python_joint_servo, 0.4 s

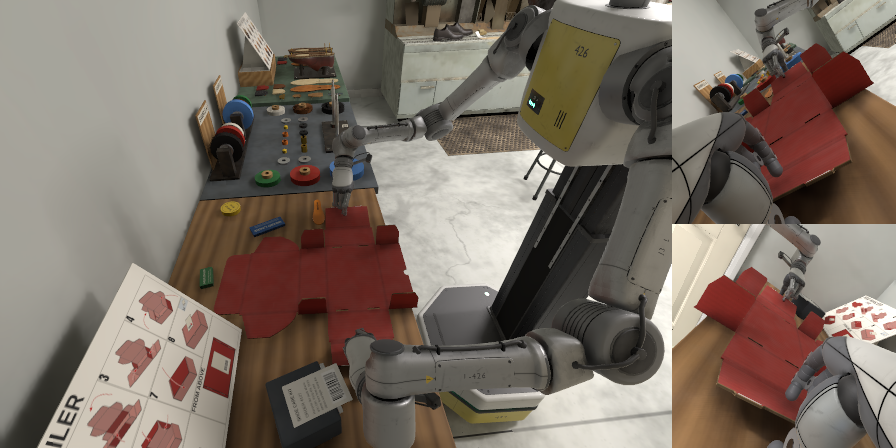R joints 20 29 -22 91 79 -68 -61, 580 -157 22, 4 27 -96, 16 95 27, 27, tips 15 21 122, 17 81 123, 7 47 80, -11 43 72. L joints 20 39 -6 73 92 -83 -83, 577 373 22, 5 -27 -96, -17 95 -28, 27, tips 15 -21 122, 17 -81 124, 7 -47 80, -11 -44 71. Torso joints 834. Base. Camera 636 709 715, -2 -76 -65, -100 5 -2
right.servo_j([0.351, 0.507, -0.380, 1.585, 1.383, -1.191, -1.057])
right.gripper.move(0.027)
right.move_thumb(0.015, 0.021, 0.122)
right.move_index(0.017, 0.081, 0.123)
right.move_middle(0.007, 0.047, 0.080)
right.move_ring(-0.011, 0.043, 0.072)
left.servo_j([0.347, 0.681, -0.098, 1.267, 1.607, -1.457, -1.447])
left.gripper.move(0.027)
left.move_thumb(0.015, -0.021, 0.122)
left.move_index(0.017, -0.081, 0.124)
left.move_middle(0.007, -0.047, 0.080)
left.move_ring(-0.011, -0.044, 0.071)
torso.move(0.834)
base.move(0.000, 0.000, 0.000)

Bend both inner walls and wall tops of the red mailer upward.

right.servo_j([0.354, 0.503, -0.402, 1.579, 1.346, -1.184, -1.045])
right.move_index(0.016, 0.080, 0.123)
right.move_ring(-0.011, 0.043, 0.071)
left.servo_j([0.350, 0.676, -0.120, 1.268, 1.573, -1.442, -1.439])
